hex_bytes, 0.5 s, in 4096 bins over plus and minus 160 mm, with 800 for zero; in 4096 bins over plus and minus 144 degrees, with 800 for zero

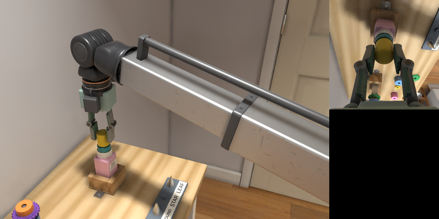R -152 459 632, 0 100 0, 98 0 -22, 30. Base. Camera 1449, 0 52 85, 100 -1 0

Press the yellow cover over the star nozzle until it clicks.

7FE8048A47FD803800FFF800800800
